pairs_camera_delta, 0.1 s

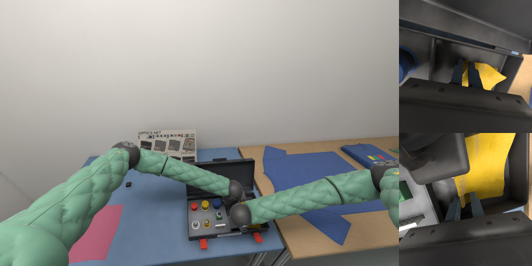R 213 462 758, 23 62 75, 96 -26 -7, 22. L 204 401 850, 22 64 74, 96 -26 -6, 12. Base. Camera 836, 0 -83 -55

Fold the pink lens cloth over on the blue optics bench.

R: position x=+0 y=+0 z=+0 rotation rx=+0.0 ry=+0.0 rz=+0.0 | L: position x=+0 y=+0 z=+0 grip=+7 | base forward=+0 left=+0 turn_left=+0.0
